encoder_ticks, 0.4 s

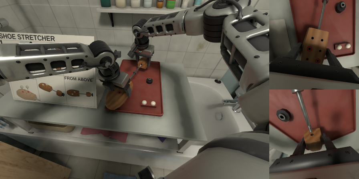R joints 102 34 -122 63 -85 69 -99, 598 -325 65, 16 -21 -96, 79 61 0, 54. L joints 96 0 -103 83 -92 63 -148, 442 -122 71, 17 -23 -96, -80 -60 0, 81. Torso joints 372. Base. Head -26 46. Camera 113 -35 426, 62 -30 -72, -43 -90 0
3204,2435,661,2770,1080,2836,922,54,3135,2049,875,2996,1005,2766,365,81,372,0,0,2048,1756,2574

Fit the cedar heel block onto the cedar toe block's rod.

3211,2437,655,2801,1067,2836,955,45,3136,2049,876,2997,1005,2766,365,71,372,0,0,2048,1758,2574
